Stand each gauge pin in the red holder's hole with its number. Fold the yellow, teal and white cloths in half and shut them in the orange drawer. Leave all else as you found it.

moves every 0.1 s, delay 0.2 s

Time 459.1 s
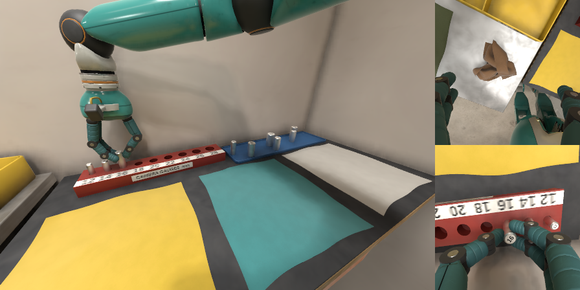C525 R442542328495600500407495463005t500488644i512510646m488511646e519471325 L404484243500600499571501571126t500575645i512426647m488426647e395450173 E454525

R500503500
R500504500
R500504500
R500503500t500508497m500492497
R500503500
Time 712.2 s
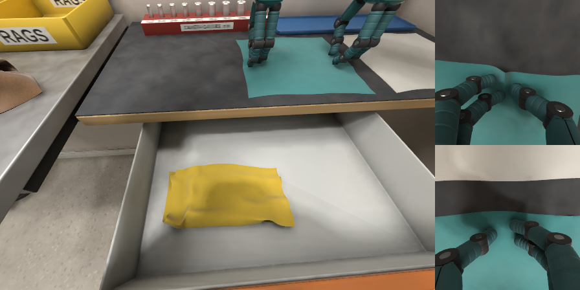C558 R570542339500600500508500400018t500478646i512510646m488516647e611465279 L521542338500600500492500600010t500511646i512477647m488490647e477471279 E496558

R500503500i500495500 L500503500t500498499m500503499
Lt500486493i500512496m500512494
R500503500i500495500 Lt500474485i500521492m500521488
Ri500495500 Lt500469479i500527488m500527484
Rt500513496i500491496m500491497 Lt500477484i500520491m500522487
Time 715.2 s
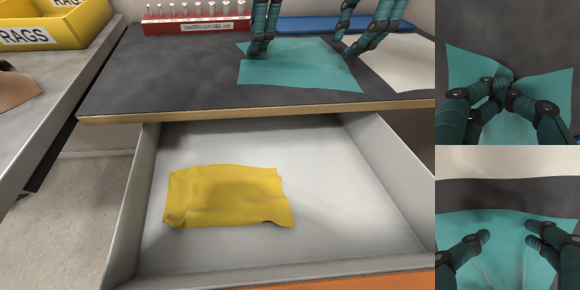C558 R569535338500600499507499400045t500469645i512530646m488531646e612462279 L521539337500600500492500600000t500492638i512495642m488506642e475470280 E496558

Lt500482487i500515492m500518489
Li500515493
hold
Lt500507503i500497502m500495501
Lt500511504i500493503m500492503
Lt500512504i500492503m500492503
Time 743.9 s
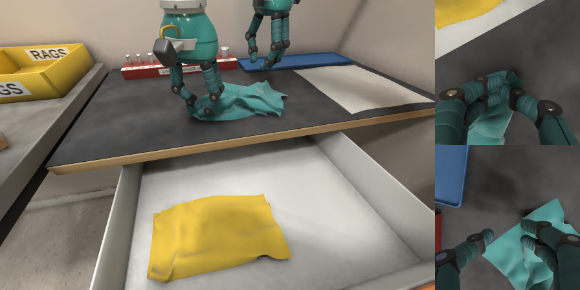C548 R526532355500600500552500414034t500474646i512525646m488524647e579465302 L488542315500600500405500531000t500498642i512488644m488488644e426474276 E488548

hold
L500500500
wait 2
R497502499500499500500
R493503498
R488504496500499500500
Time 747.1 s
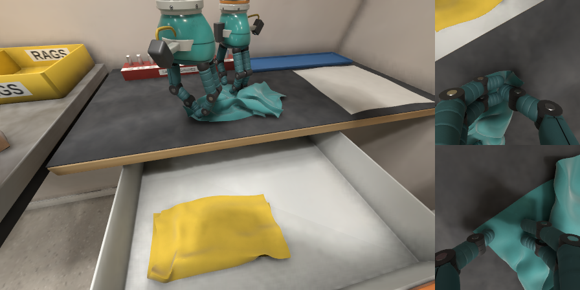C548 R507545349500600500557500418033t500475645i512525646m488525647e564472303 L488542315500600500405500532000t500498642i512488644m488488644e425474275 E488548

hold
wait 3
Rt500504500i500496500m500495500
hold
Ri500496500
Rt500500499i500496500m500494500
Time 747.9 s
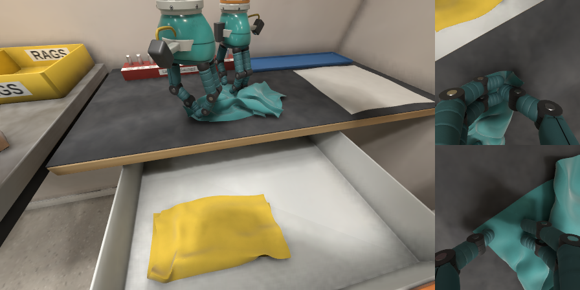C548 R507545349500600500557500418033t500474645i512524646m488524647e565472303 L488542315500600500405500532000t500498642i512488644m488488644e425474275 E488548

Rt500499500i500496500m500494500
Ri500496500
R500504500i500496500m500499500
Ri500495500
hold
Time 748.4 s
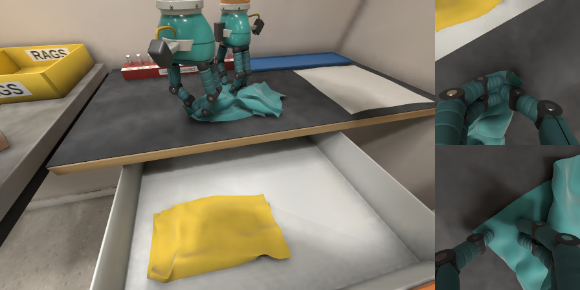C548 R507545349500600499557499418029t500474645i512518646m488520647e565472303 L488542315500600500405500532000t500498642i512488644m488488644e425474276 E488548

R500503500i500495500
Ri500495500
Ri500495500
R500504500i500495500
Ri500495500
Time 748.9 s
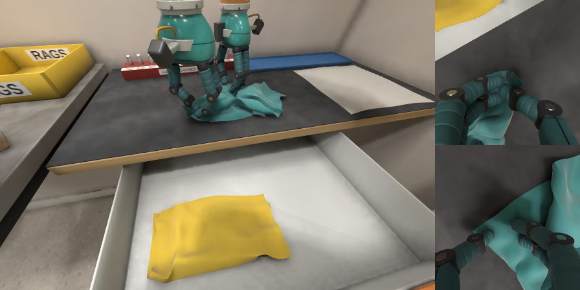C548 R507545349500600499557500418026t500474645i512512647m488521647e564472303 L488542315500600500405500532000t500498642i512488644m488488644e425474275 E488548

Ri500495500
Ri500495500
Ri500495500
Rt500501500i500498500
Rt500514496i500489495m500489497
R500503501t500527489i500480489m500480492
Rt500534483i500473484m500474488
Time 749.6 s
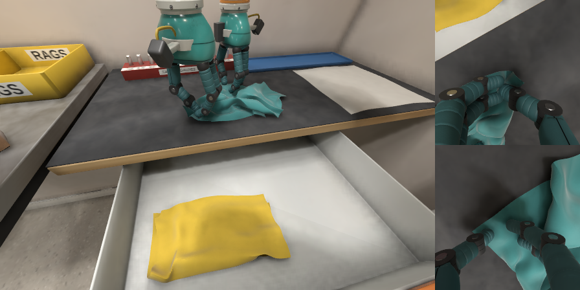C548 R507545349500600500557499418023t500474646i512506647m488520647e564472303 L488542315500600500405500532000t500498642i512488644m488488644e425474276 E488548

R500501500t500526486i500479488m500479490
R500501499t500521489m500487495
R500503500i500480489
Ri500480488m500486494
R500503500t500521488i500479488
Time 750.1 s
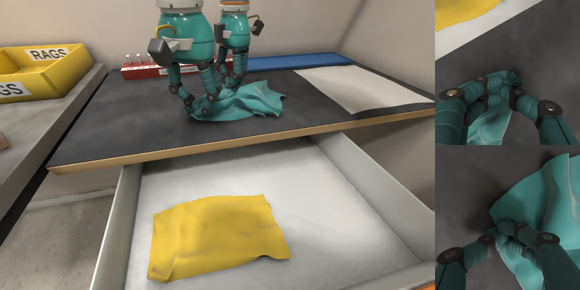C548 R507545349500600500557499418000t500491640i512496643m488504641e564473302 L488542315500600500405500532000t500498642i512488644m488488644e425473275 E488548

Rm500485493
Rt500522487
hold
R500503500i500480487m500485492
R500501500
R501499500
R501497500
R501494499
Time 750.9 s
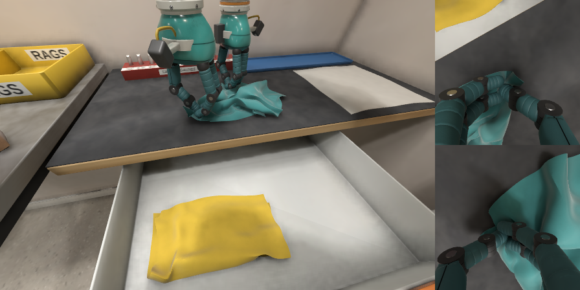C548 R507545349500600500557499418000t500491641i512495644m488503642e564473303 L488542315500600500405500532000t500498642i512488644m488488644e425474276 E488548

R502493498
R502493499t500521488m500484492
R501493499i500487491
R501493499
R501494499
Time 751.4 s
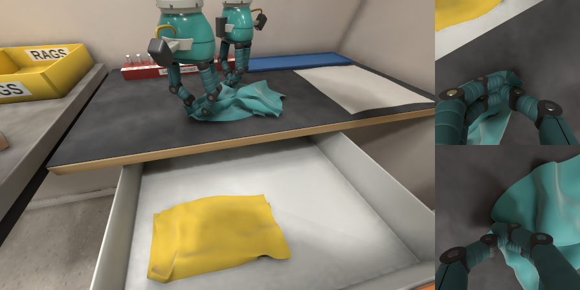C548 R508542348500600500557499418000t500494640i512489641m488503642e566471303 L488542315500600500405500532000t500498642i512488644m488488644e425474275 E488548

R501496499m500483491
R501497499
hold
hold
hold
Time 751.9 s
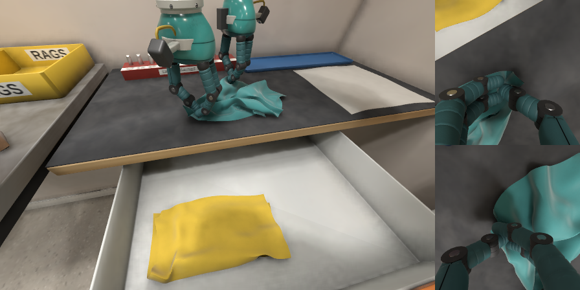C548 R509539348500600499557499418000t500494640i512489641m488504643e568469303 L488542315500600500405500532000t500498642i512488644m488488644e425474275 E488548

Rt500520488
hold
hold
hold
Rm500482490
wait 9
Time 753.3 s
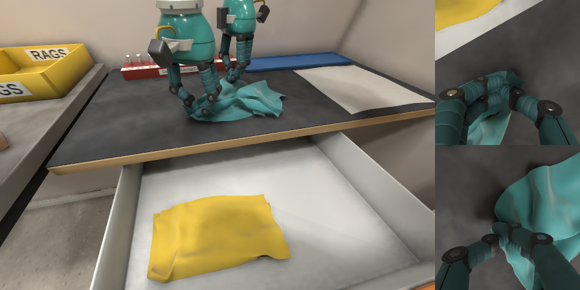C548 R509539347500600499557499418000t500495640i512490641m488504643e568469303 L488542315500600500405500532000t500498642i512488644m488488644e425474275 E488548

hold
hold
hold
hold
hold
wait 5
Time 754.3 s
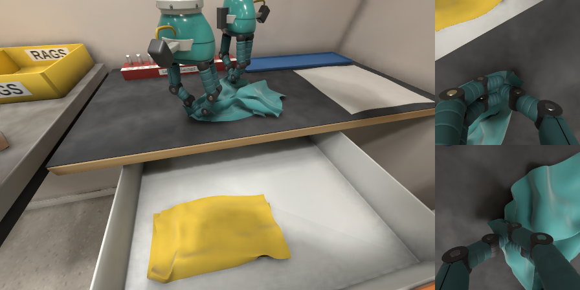C548 R509539347500600499557499418000t500495640i512490641m488504643e568469303 L488542315500600500405500532000t500498642i512488644m488488644e425474275 E488548

hold
hold
hold
hold
hold
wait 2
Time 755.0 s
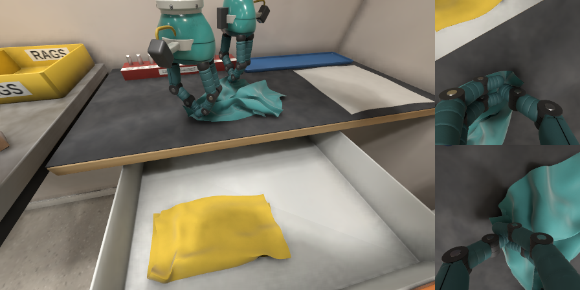C548 R509539347500600499557499418000t500495640i512490641m488504644e568469303 L488542315500600500405500532000t500498642i512488644m488488644e425474275 E488548

hold
hold
hold
hold
hold
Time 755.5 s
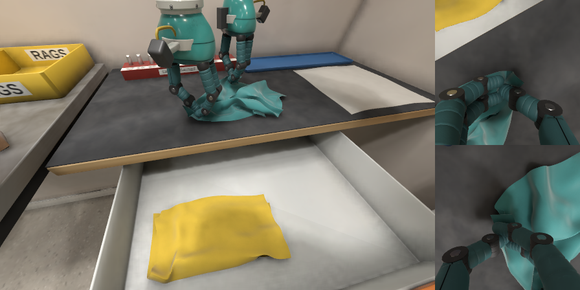C548 R509539347500600499557499418000t500495640i512490641m488504644e568469303 L488542315500600500405500532000t500498642i512488644m488488644e425474275 E488548

hold
hold
hold
hold
hold
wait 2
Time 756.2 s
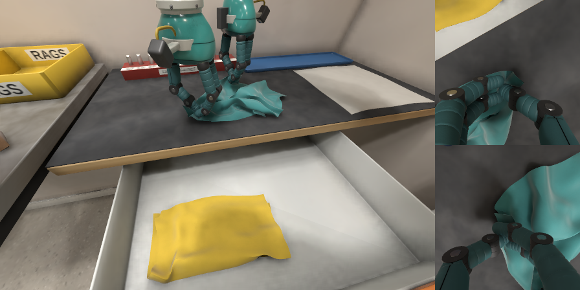C548 R509539347500600499557499418000t500495640i512490641m488504644e568469303 L488542315500600500405500532000t500498642i512488644m488488644e425474275 E488548

hold
hold
R500497499 L499497500500501500500
R501494498501501500500 L498493499500502500500
R502490496 L496490499500504500500
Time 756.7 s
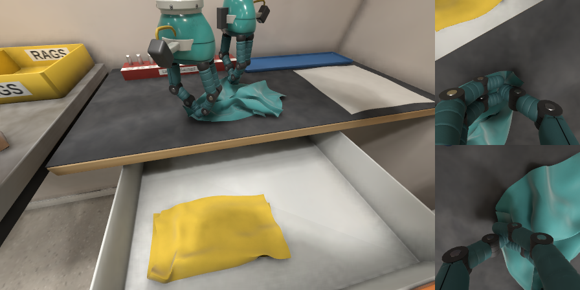C548 R509539347500600499557499418000t500495640i512490641m488504644e568469303 L488542315500600500405500532000t500498642i512488644m488488644e425474275 E488548

R502488495500502500500 L495488499500506500500
R502486494 L494485499500506500500
R502485493499501500500 L493483499499506500500
R502484493500502500500 L493483498499506500500
R501484492 L493483497500506501500
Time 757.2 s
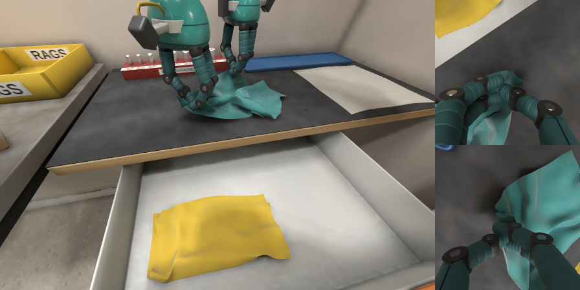C548 R509533345500600500555500416000t500495640i512490641m488504644e571467303 L485536315500600500408500539000t500498642i512488644m488488644e422470275 E488548

R499485491500501500500 L491482497500506501500
R498486491499502500500 L491483497500506500500
R496487490499504500500 L492487497500507500500
R496487489500505500500 L494490497500507500500
R496487489500505500500e502490500 L494491498500507500500
